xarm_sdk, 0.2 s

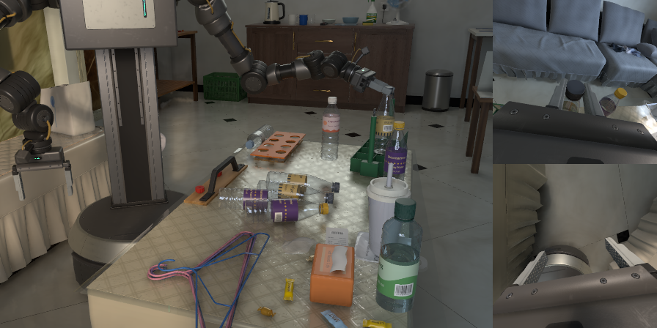R 474 -231 100, 0 0 -100, 0 -100 0, 110. L 335 846 292, 66 67 -35, 72 -70 0, 30. Base. Camera 1704 27 584, -92 22 -34, 24 97 -1
right.set_servo_cartesian([474.2, -231.2, 100.2, -179.9, 0.0, 0.0])
right.set_gripper_position(850)
left.set_servo_cartesian([335.4, 846.2, 292.3, 179.8, -69.7, 45.8])
left.set_gripper_position(234)
base.move(0.0, 0.0, 0.0)

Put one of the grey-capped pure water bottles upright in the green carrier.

right.set_servo_cartesian([474.4, -231.3, 100.4, -179.9, 0.0, 0.0])
left.set_servo_cartesian([338.3, 849.5, 278.5, 179.6, -69.9, 46.1])
left.set_gripper_position(209)
